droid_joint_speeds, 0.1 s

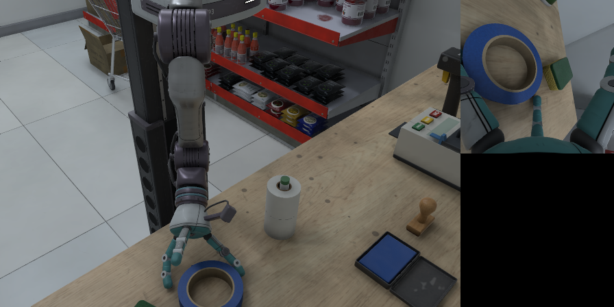R joints 40 109 71 -62 69, 450 -326 41, 68 -57 -45, -47 -82 33, 119, tips 0 -94 106, 81 47 107, -44 25 123. Torso joints 941. Camera 804 -549 627, -59 53 -61, 66 75 0

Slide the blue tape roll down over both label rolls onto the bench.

[0.00, 0.00, 0.00, 0.00, 0.00, 0.00, 0.000, 0.000, 0.000, 0.000, 0.000, 0.000, 0.014, -0.008, 0.010, 0.000]
